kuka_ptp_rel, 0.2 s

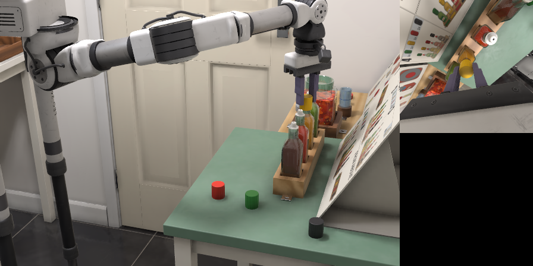R joints 23 106 -95 72 -73 91 96, 836 143 174, 0 0 -100, -73 -68 0, 29. Torso joints 582. Base. Camera 892 -1272 712, -21 89 -41, 98 22 -3

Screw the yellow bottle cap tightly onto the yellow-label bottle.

PTP_REL {A1 0.02, A2 0.19, A3 -0.40, A4 -0.06, A5 0.35, A6 -0.27, A7 22.97}
GRIP(0.3)
